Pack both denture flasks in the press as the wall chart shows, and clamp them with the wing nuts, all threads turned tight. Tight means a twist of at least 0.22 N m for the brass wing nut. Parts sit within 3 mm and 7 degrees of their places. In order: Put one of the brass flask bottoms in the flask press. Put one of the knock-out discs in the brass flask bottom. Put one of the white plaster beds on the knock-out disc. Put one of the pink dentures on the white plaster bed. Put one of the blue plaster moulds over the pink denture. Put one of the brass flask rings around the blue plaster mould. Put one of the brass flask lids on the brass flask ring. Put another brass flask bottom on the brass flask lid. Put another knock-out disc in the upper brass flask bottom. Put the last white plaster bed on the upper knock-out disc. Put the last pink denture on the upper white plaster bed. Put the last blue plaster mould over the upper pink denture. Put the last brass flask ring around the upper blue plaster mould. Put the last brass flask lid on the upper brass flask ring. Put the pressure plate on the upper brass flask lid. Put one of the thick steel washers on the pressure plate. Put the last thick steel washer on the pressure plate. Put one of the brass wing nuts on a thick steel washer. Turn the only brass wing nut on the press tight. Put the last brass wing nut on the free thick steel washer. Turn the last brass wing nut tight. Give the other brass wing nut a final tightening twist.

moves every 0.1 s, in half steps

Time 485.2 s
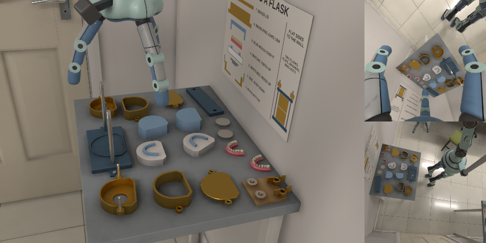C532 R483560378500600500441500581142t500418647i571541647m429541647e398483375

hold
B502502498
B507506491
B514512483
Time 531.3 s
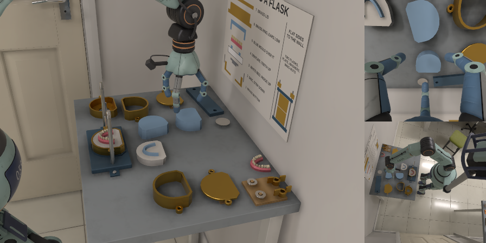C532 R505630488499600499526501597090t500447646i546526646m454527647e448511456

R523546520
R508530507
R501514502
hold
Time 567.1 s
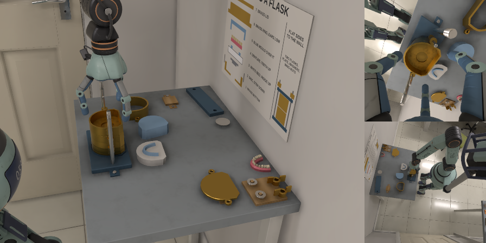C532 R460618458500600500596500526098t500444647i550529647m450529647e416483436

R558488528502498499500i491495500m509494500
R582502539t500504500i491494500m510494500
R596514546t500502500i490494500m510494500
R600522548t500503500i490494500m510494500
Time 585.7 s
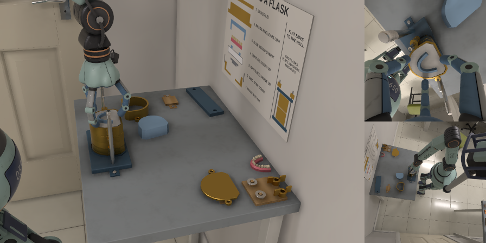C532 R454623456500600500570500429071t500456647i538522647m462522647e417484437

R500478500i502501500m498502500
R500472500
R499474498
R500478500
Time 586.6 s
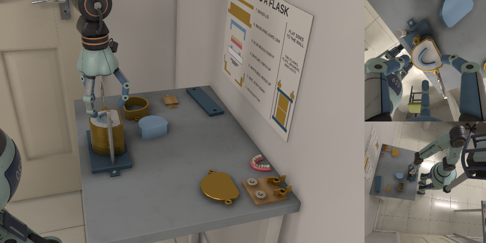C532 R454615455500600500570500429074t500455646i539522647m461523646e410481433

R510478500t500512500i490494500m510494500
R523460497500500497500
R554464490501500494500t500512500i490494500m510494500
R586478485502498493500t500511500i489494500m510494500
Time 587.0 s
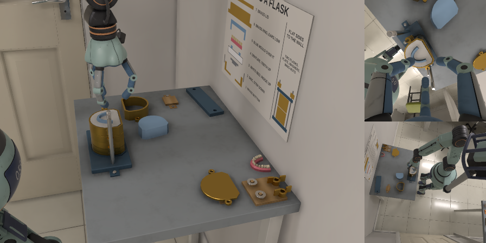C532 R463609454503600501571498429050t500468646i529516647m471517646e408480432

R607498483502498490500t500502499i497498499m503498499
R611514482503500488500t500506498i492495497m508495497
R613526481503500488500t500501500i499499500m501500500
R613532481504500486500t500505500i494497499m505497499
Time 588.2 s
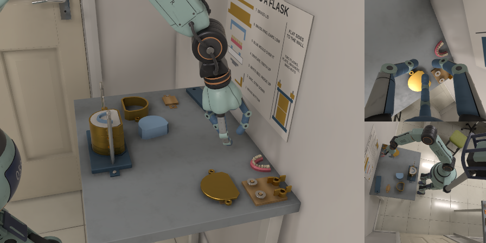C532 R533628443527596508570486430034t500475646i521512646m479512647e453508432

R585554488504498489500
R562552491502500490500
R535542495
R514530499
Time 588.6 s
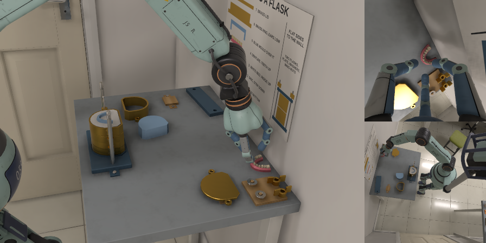C532 R548639440532594509569483430034t500475646i522512646m478512647e463521431

R503516500
hold
hold
hold
hold
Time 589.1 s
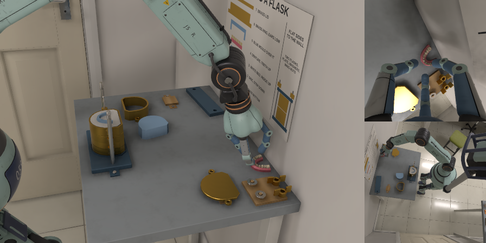C532 R548640440532594509569483430034t500475646i522512646m478512647e464522431

R501506502
R505512503500502500500
R507520502502504499500
R505524503502504499500
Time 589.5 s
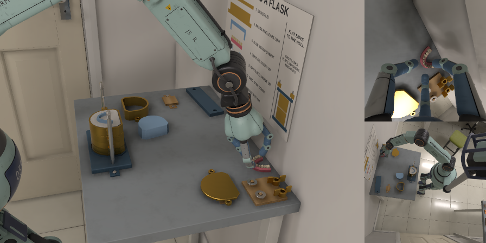C532 R549644441533594509568483429034t500475646i522512646m478512647e465524431

R503524500
R501520502
R500512500
R500506500500500503500
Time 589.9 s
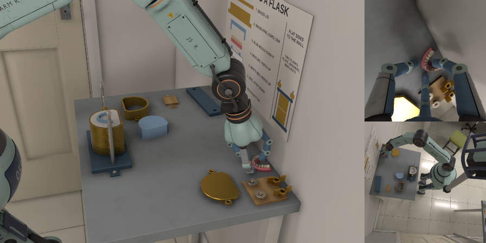C532 R549647441533594509568483428034t500475646i522512646m479512647e466527432

R497502500499500508500
R494502499496500514500
R493502498493500521500
R490502498491500527500m499500500
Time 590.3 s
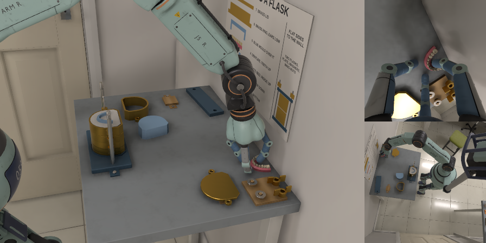C532 R548647441521598506569490429034t500475646i522512646m479512647e467529432

R490502498491500527500
R493500498492500525500
R493500498493500521500
R494498499496500514500
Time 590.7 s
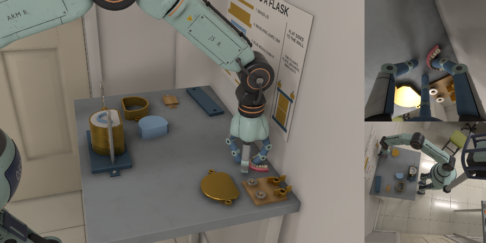C532 R545648440504600501571498429034t500475646i522512646m478513647e470536433

R497500500498500507500
hold
hold
hold
Rt500505500i496498500m505497500
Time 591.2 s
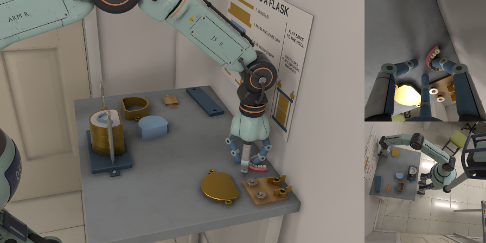C532 R545647440502600500571499429034t500475647i522512646m478513647e471538433

hold
Rt500505500i496498500
Rt500505500i496498500m505497500
Rt500505500i496498500m505497500
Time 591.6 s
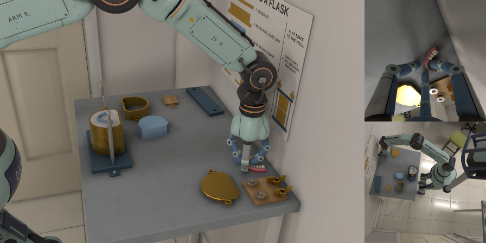C532 R545648440502600500571499429021t500482647i517510647m484509647e471538433

Rt500505500i496498500m505497500
Rt500505500i496497500m505497500
Rt500505500i496497500m505497500
Rt500505500i496497500m505497500
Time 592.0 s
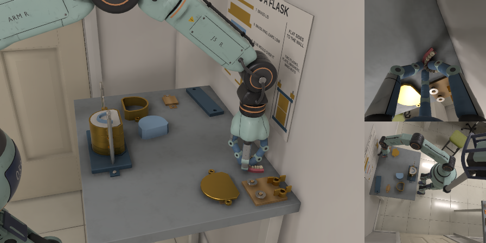C532 R545647440502600500571499429010t500488647i513507647m490506647e471538433

Rt500505500i498499500m505497500
Rt500505500i500501500m501500499
hold
Rt500503498i493496497m506497497
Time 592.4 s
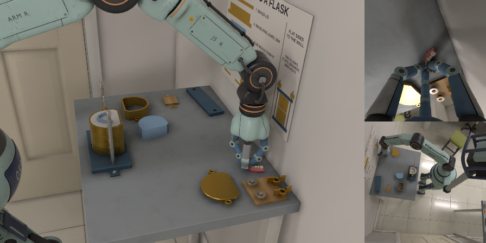C532 R545647440502600500571499429006t500492647i513508647m491505647e471538433

Rt500504496i490494495m509495495
Rt500504497m509495496
Rt500505497i490494495m510495495
hold
hold
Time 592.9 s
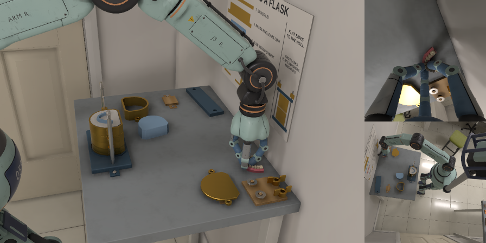C532 R545647440502600500571498429004t500492646i513506647m492503647e471538433

R491482502
R480464503
R449452507
R418454512501502502500
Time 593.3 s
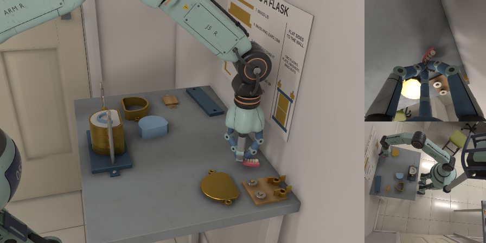C532 R539641441502600500571498429004t500492646i513506647m492503647e467529434

R399456517
R391458518
R390458516
R387460516
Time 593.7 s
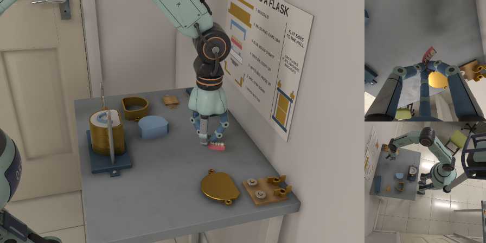C532 R517632444502600500570499429004t500492646i513506647m492503647e453508435

R387460516
R389460518501502502500
R389462518
R389464518
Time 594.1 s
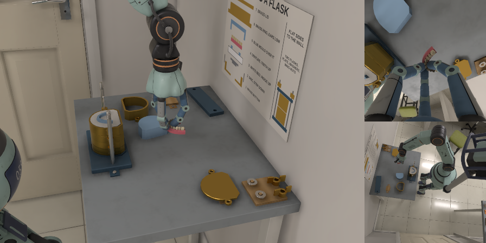C532 R492623448503600501569499428004t500492646i513506647m492503647e436493436

R389464518
R389464518
R387468519500502503500
R390476519
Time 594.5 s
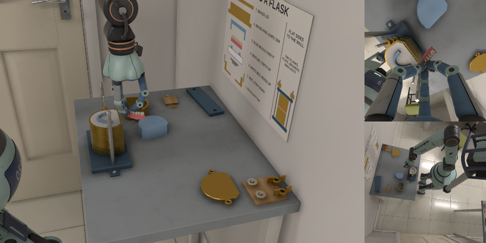C532 R467616452503600501569499428004t500492646i513506647m492503647e417483434

R403490516
R423506513
R455518508
R484520503
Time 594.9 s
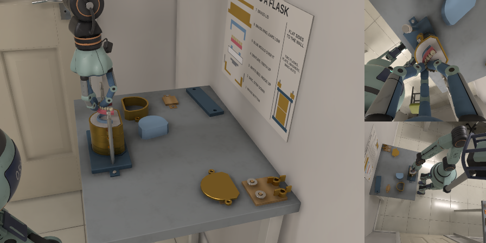C532 R451616455502600501569499427004t500492646i513506647m492503647e408480432

R496514501
hold
hold
hold
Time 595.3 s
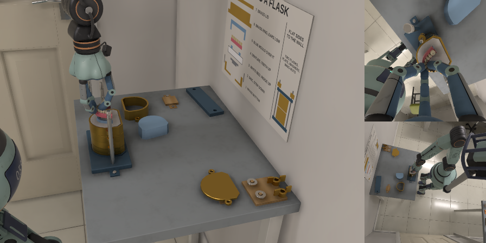C532 R450618455502600501569499427004t500492646i513506647m492503647e409480433

hold
R503504500500502500500
R501508502500506500500
R500510500500506500500
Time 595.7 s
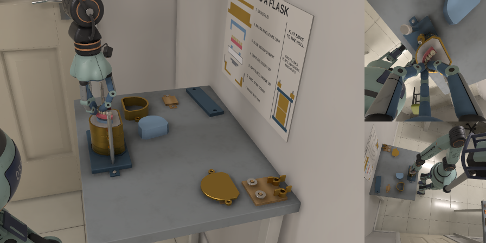C532 R450619455501600501567499426004t500492646i513506647m492503647e410481434

R500510500
R500510500
R500512500
R500510500
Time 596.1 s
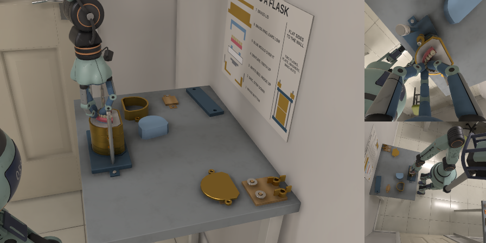C532 R450621455501600501566499425004t500492646i513506647m492503647e413482435

R500510500
R500510500
R500508500
R500500500
hold
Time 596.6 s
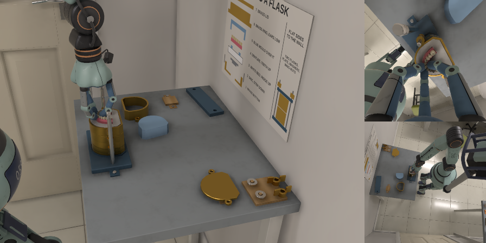C532 R450622455502600501566499425004t500492646i512506647m492502647e414482436

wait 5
R500502500t500501498i493497496m506499496
Rt500488501i505504499m492507500
R500496500t500476501i517511499m479515500
R500486500t500475501i520512500m476516501
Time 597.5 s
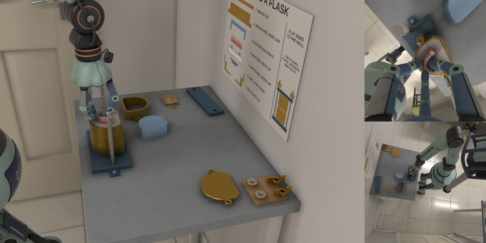C532 R450622455501600501566499425031t500475647i521512646m481511646e414482436

R500476500t500482500i516510501
R500472500t500491500
R500474500
R500478500
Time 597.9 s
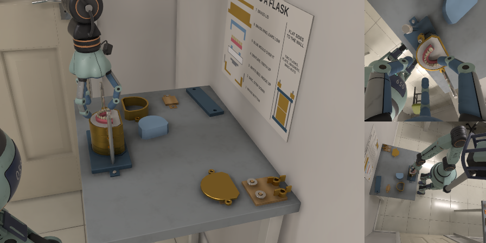C532 R450616455502600501566499425059t500462647i532519647m468519647e408480433

R500484500i501500500
R500492500
hold
hold
hold
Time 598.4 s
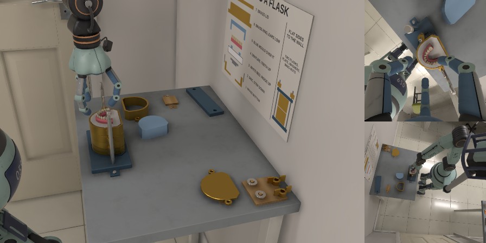C532 R450615455502600501566499425060t500462647i533519647m467519647e406479432

R507480502t500489500i510506500m490506500
R521462507t500485500i513508500m486508500
R550464514
R580478526500496500500
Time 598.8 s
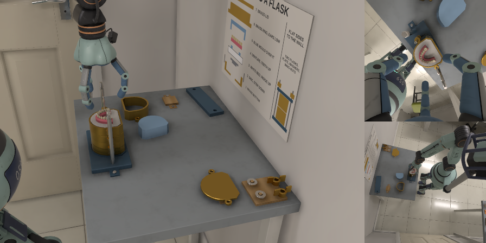C532 R456609457502600501566499425085t500449647i544525647m456525647e405479431

R592502541498480501500
R588524555498460501500t500499500
R574542566500440500500
R560554572499426498500
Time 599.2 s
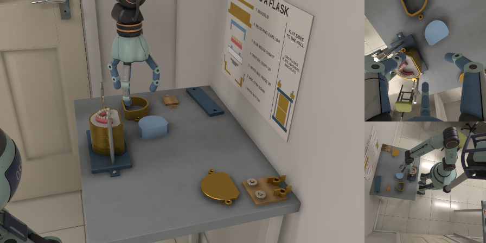C532 R474613468500600500584500446090t500447647i546527647m454527647e421486440

R548572569499424498500
R535584559500434500500
R521582539502456499500
R510574522502476499500
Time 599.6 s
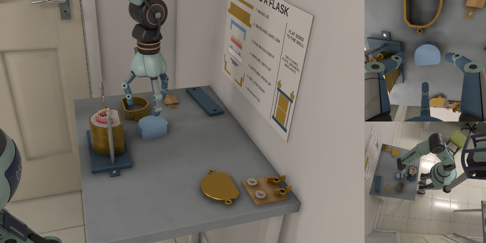C532 R482629480500600499600500490090t500447647i546527647m454527647e437498451

R503554507502490499500
R501532502
R500514500
R499504498500500500500
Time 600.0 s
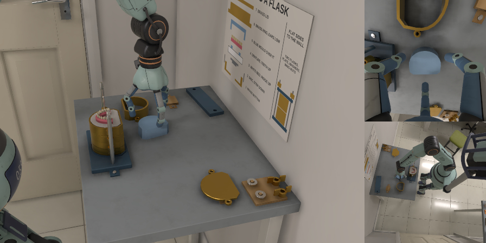C532 R483637481500600500600500495090t500447647i546527647m454527647e441503454

hold
hold
hold
R500512500500498500500t500505500i496497500m504498500
R499526498500496500500
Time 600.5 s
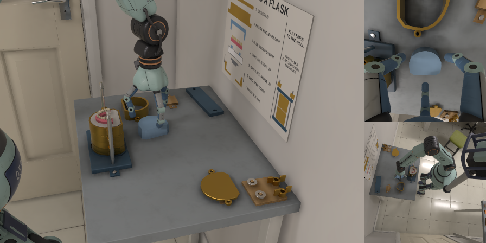C532 R483639481500600500600500495089t500448647i545526647m454526647e442504455

R499532498502496499500m504498500
R500532500t500505500i496498500m504498500
R500524500t500505500i496498500m504497500
R500512500t500505500i496498500m504497500
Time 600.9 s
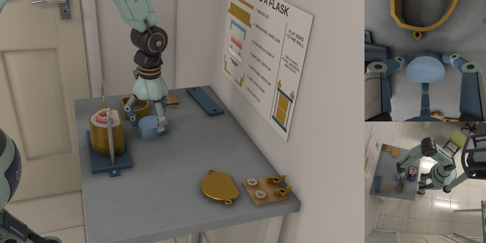C532 R483645481500600500600500497077t500455647i540523647m459524647e445507456

Rt500505500i496497500m504497500
Rt500505500i495497500m505498500
Rt500500499i499500500m505498500
Rt500503499i497498499m503498499
Rt500509498i490494498m509495498
Rt500514497i483490496m515491496
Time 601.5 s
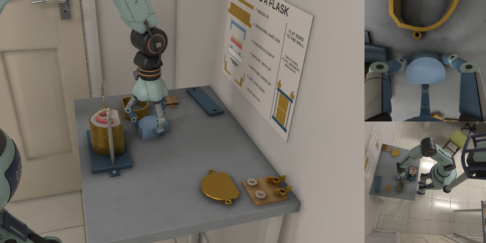C532 R483646481501600500600499497068t500459646i537521647m464521647e445508456

Rt500515497i481489495m517490495
Rm517490495
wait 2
R500478500
R499454498500498500500
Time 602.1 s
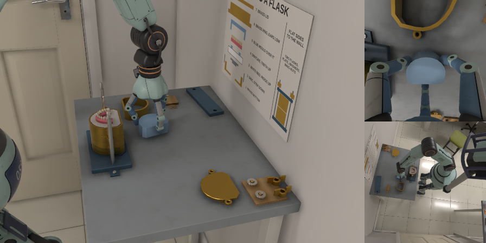C532 R483642481501600500600499497067t500459646i537521647m464521646e444507456

R492430493500490500500
R484412487498480501500
R473404476498464501500
R462408466498448501500
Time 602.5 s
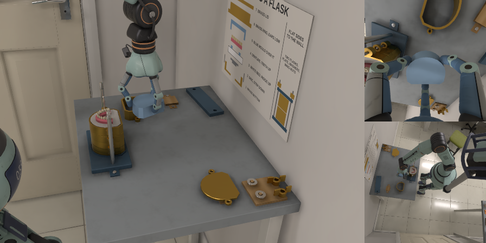C532 R478624477501600500598499518067t500459646i537521647m464521646e433495449

R452418456500434500500
R444428450500424500500
R442444447498422501500
R442454447498420501500
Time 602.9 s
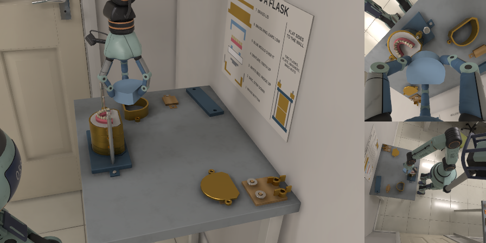C532 R466609466501600501573499568067t500459646i537521647m464521646e416483438

R443468448497418503500
R446486451497422503500
R457516460498440501500
R472540471500460500500
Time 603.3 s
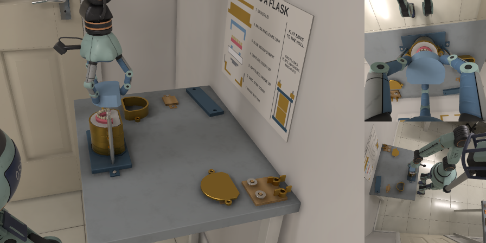C532 R456609456500600500530500595067t500459646i537521647m464521646e405479431

R486540486498478501500
R495528497
R498514501
R500504500500500500500
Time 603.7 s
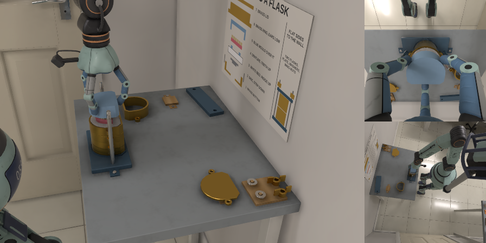C532 R454614455499600500525501597067t500459646i537521647m464521646e410480433

hold
hold
hold
R501502502
R501506502502500499500
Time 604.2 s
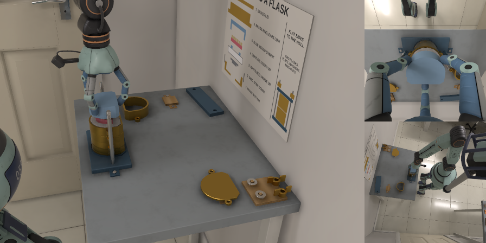C532 R455615456500600500524500597067t500459646i537521647m464521646e410481433

R501508502
R500510500
R500510500
R500510500
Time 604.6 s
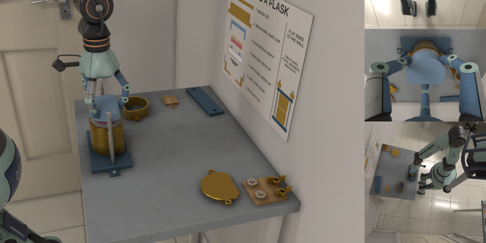C532 R455617456500600500524500597067t500459646i537521647m464521646e412481434

R500510500
R500512500
R500510500
R500510500
